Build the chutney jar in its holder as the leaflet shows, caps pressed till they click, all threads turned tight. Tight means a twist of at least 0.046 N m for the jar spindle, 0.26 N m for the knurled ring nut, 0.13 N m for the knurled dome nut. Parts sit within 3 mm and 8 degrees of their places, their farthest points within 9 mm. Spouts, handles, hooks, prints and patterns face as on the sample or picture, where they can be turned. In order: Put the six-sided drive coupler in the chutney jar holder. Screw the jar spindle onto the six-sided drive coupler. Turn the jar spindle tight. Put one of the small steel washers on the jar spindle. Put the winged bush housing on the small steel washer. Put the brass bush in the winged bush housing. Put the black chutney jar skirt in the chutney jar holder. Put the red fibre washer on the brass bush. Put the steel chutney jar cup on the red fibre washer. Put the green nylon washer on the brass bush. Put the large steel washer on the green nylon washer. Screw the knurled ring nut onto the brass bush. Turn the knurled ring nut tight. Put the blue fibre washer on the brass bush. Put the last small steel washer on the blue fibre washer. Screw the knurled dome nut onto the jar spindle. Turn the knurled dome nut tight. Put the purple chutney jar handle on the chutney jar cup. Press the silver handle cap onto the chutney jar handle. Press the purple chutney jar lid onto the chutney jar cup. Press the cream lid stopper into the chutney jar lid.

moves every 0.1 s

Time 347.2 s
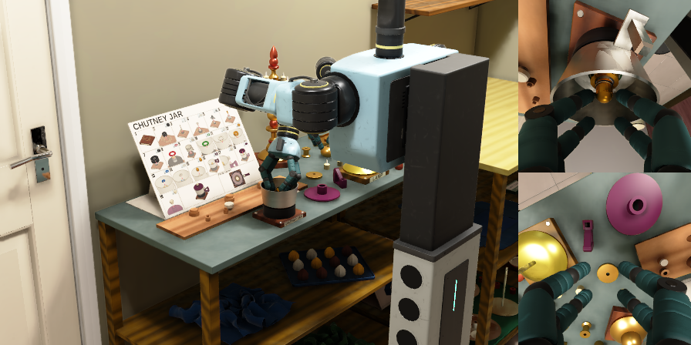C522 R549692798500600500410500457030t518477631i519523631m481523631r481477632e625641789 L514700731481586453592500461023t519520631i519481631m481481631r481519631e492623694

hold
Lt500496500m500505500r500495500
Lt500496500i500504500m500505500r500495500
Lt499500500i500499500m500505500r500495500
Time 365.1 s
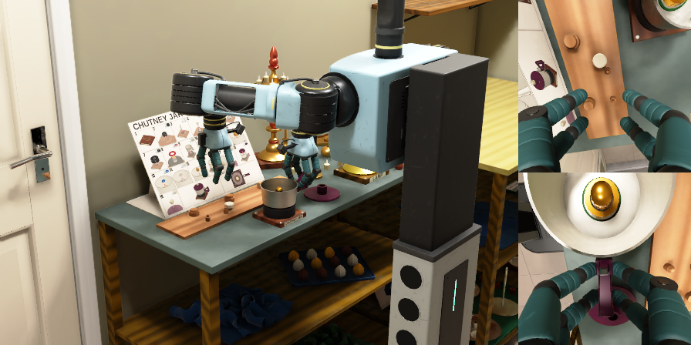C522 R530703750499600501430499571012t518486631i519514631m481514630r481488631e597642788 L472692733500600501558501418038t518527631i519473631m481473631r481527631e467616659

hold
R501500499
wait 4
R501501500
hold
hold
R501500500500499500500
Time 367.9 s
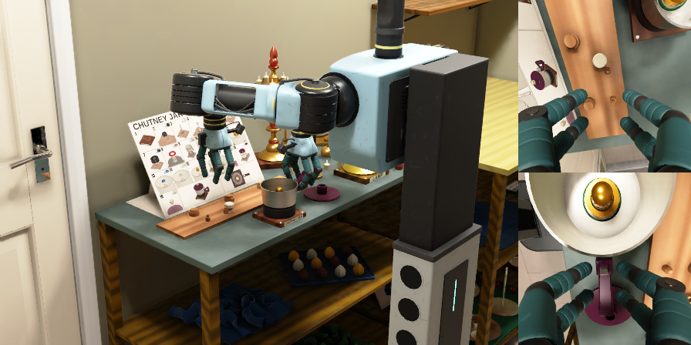C522 R530703751499600500428499569026t518479631i519521631m481521631r481479631e597642788 L472692733500600501558501418038t518527631i519473631m481473631r481527631e467616659

R501473499
R501465500
R501463501t500499500i500502500m500501500r500499500
R500470506501505499500
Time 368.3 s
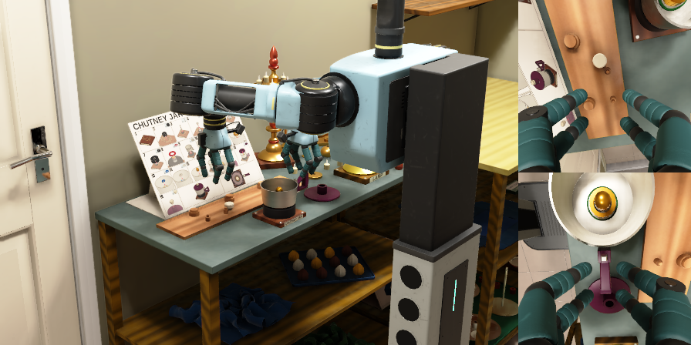C522 R530694751499600500428499569027t518478631i519521631m481521631r481479631e596638789 L472692733500600501558501418038t518527631i519473631m481473631r481527631e467616659

R499480513502513498500r500499500
R497493529504529494500m500501500
R494504544505543491500
R492520556505555487500
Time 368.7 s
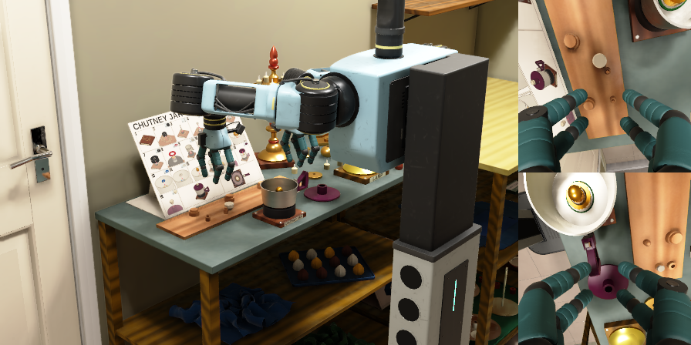C522 R529689758504600503447500585029t518478631i519523631m481522631r481478631e596636790 L473692733500600501558501418038t518527631i519473631m481473631r481527631e467616659

R489533562504561486500
R488545565502563485500
R488549563501560485500
R490543552500549488500
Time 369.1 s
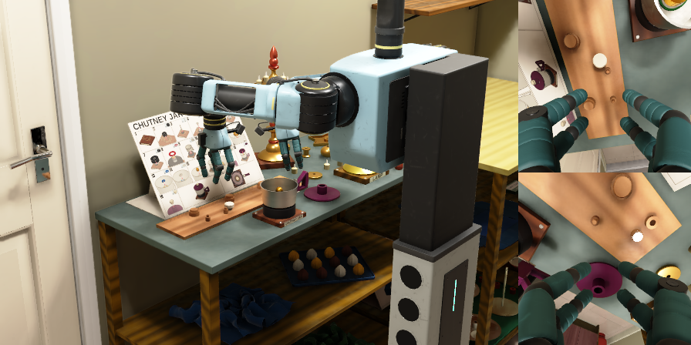C522 R525701778522598496510502599029t518478631i519523631m481523631r481478631e589640787 L472692733500600501558501418038t518527631i519473631m481473631r481527631e467616659

R493532538500536492500
R496519522500521496500
hold
hold
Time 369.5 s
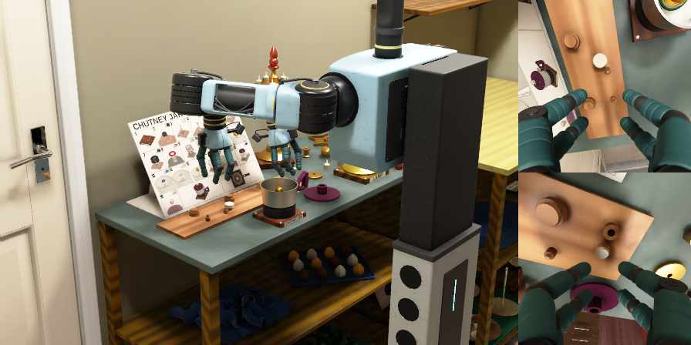C522 R523709788527595487541500591029t518478631i519523631m481523631r481478631e583642783 L472692733500600501558501418038t518527631i519473631m481473631r481527631e467616659

hold
hold
hold
R500503498
R500506497
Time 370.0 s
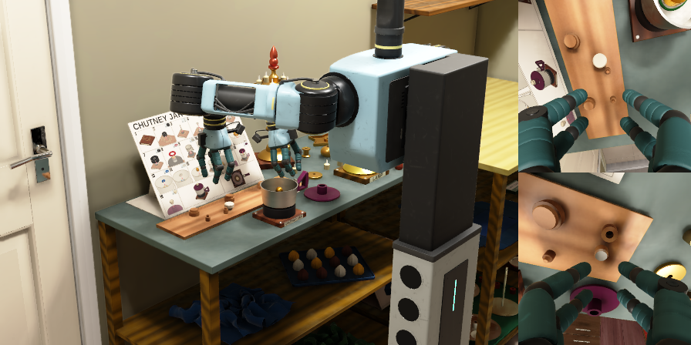C522 R523710788527596488542500591029t518478631i519523631m481523631r481478631e583642783 L472692733500600501558501418038t518527631i519473631m481473631r481527631e467616659

R499513496
R499517497
R500517498
R501513499
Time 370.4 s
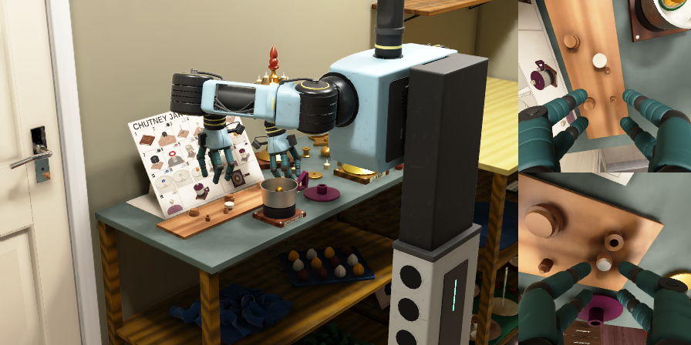C522 R522715787527596488542500591029t518478631i519523631m481523631r481478631e581644781 L472692733500600501558501418038t518527631i519473631m481473631r481527631e467616659

R501508499
R501504499501501500500
hold
Rt500506500i500495500m500494500r500506500
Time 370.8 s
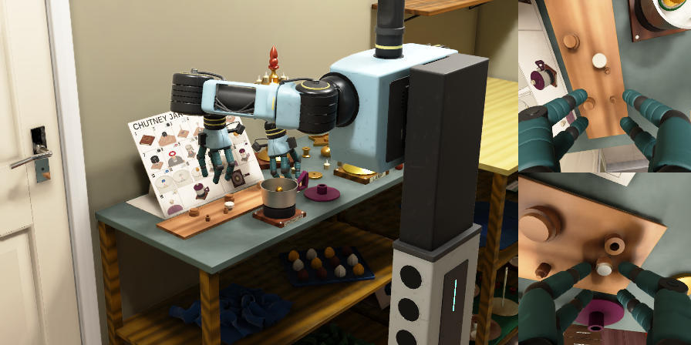C522 R522716787527596488542499591029t518478631i519523631m481522631r481478631e581644781 L473692733500600501558501418038t518527631i519473631m481473631r481527631e467616659

R501501499500500500500t501510500i500490500m500490500
Rt501505500m500495500
Rt500505500i500495500m500495500r500506500
Rt500502499r500503499
